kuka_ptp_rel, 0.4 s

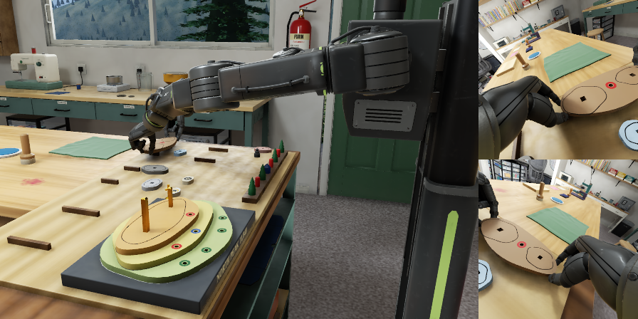R joints 83 39 -103 57 112 -31 5, 694 -239 40, -1 34 -94, 99 14 4, 9, tips 10 23 105, 13 54 106, 5 37 63, -9 34 56, -18 33 50. L joints 80 4 -99 51 58 -40 75, 693 -59 41, 6 -34 -94, -100 -5 -5, 7, tips 12 -25 105, 13 -54 106, 6 -36 62, -8 -34 56, -18 -33 50. Torso joints 667. Base. Camera 103 943 366, 27 -92 -30, -96 -29 1

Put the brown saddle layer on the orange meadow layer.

R: PTP_REL {A1 9.69, A2 1.58, A3 -13.36, A4 12.11, A5 -10.09, A6 6.38, A7 22.08}
R: GRIP(0.0)
R: SET_thumb({thumb_x 2.4, thumb_y 2.7, thumb_z -1.7})
R: SET_index({index_x 0.1, index_y -1.6, index_z -1.2})
L: PTP_REL {A1 1.65, A2 5.32, A3 0.91, A4 6.72, A5 3.09, A6 -0.56, A7 -4.30}
L: GRIP(0.0)
L: SET_thumb({thumb_x 1.3, thumb_y -1.4, thumb_z 0.3})
L: SET_index({index_x 0.1, index_y 1.8, index_z -0.8})
SET_torso({t1 -1.2})
